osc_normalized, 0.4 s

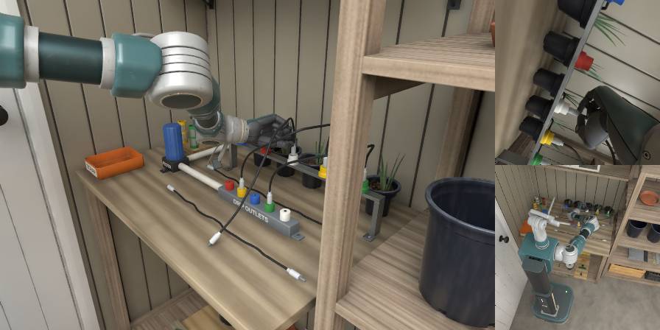R 742 -158 143, 46 -85 -26, 88 47 3, 0, tips 12 45 104, 18 62 109, 7 45 63, -10 43 56, -22 42 51. Base. Camera 112 -748 480, 57 71 -41, 78 -63 -2

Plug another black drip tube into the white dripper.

[0.011, 0.002, 0.020, 0.000, 0.000, 0.000, 1.00, -0.001, -0.009, 0.013, -0.002, 0.012, 0.016, 0.000, 0.000, 0.000, 0.000, 0.000, 0.000, 0.000, 0.000, 0.000, 0.000, 0.000, 0.000]
